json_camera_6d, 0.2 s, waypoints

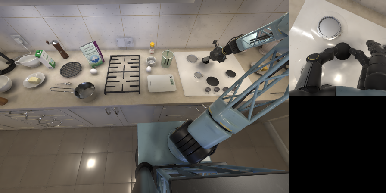R 518 -314 922, -19 0 98, 92 -35 18, 35, tips 0 -11 175, 30 94 176, 0 47 178, -30 108 170. Base. Camera 713, 0 -49 -87
{"arm": {"position": [0.518, -0.314, 0.922], "rotation": [-0.343, -0.937, -0.069, 0.919, -0.350, 0.182], "gripper": 0.035, "thumb": [0.000, -0.011, 0.175], "index": [0.030, 0.094, 0.176], "middle": [0.000, 0.047, 0.178], "ring": [-0.030, 0.108, 0.170]}, "base": [0.000, 0.000, 0.000]}

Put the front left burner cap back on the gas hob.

{"arm": {"position": [0.499, -0.274, 0.900], "rotation": [-0.368, -0.927, -0.074, 0.901, -0.375, 0.219], "gripper": 0.020, "thumb": [0.000, 0.015, 0.160], "index": [0.030, 0.094, 0.176], "middle": [0.000, -0.001, 0.162], "ring": [-0.030, 0.108, 0.170]}, "base": [0.000, 0.000, 0.000]}
